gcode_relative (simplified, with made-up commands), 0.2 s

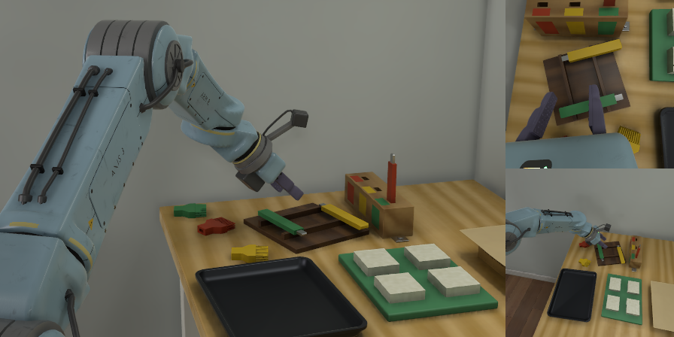R 796 -8 76, 48 -51 -71, -67 -74 8, 52. Camera -421 -431 528, 88 36 -31, 37 -93 -1

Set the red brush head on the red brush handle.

G91 G1 X-8.6 Y27.4 Z-6.3 A5.4 B5.6 C2.5 S51.8
